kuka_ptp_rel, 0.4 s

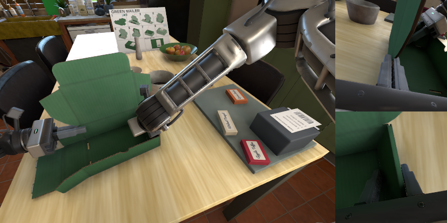R joints 112 14 -128 116 -127 58 -77, 464 -38 28, 60 6 -80, 22 -97 9, 36. L joints 47 58 -65 85 -21 53 -99, 483 168 52, 20 -97 -16, -98 -21 3, 2. Torso joints 443. Base. Head -15 42. Camera 120 -22 398, 72 -19 -67, -26 -97 0

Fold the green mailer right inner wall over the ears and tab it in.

R: PTP_REL {A1 0.00, A2 0.02, A3 -0.36, A4 0.17, A5 -0.95, A6 0.21, A7 0.29}
R: GRIP(0.0)
L: PTP_REL {A1 -0.01, A2 -0.04, A3 0.01, A4 -0.20, A5 0.08, A6 0.17, A7 -0.07}
L: GRIP(0.0)
